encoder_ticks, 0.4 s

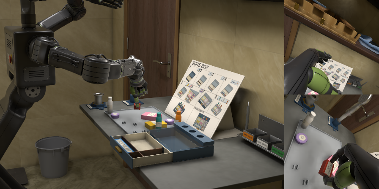R joints 74 73 -83 114 91 -46 -29, 444 -254 96, 15 -6 -99, 45 89 1, 21, tips 15 21 124, 15 70 125, 7 44 63, -10 41 57, -22 41 52. L joints 114 12 -56 114 58 -92 143, 369 -123 549, 29 -87 -39, -95 -31 -2, 96, tips 15 12 123, 21 -106 124, 4 -106 125, -13 -107 122, -28 -104 102. Torso joints 443. Camera -328 -1829 598, 44 86 -25, 89 -45 2
2891,2881,1100,3349,3081,1523,1720,21,15,21,124,15,70,125,7,44,63,-10,41,57,-22,41,52,3350,2179,1412,3346,2711,998,3673,96,15,12,123,21,-106,124,4,-106,125,-13,-107,122,-28,-104,102,443

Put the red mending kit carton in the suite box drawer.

2863,3040,1141,3323,3302,1460,1415,6,16,33,122,16,59,123,7,45,63,-11,43,56,-21,41,51,3349,2180,1412,3346,2711,998,3673,96,15,12,123,21,-106,124,4,-106,125,-13,-107,122,-28,-104,102,443
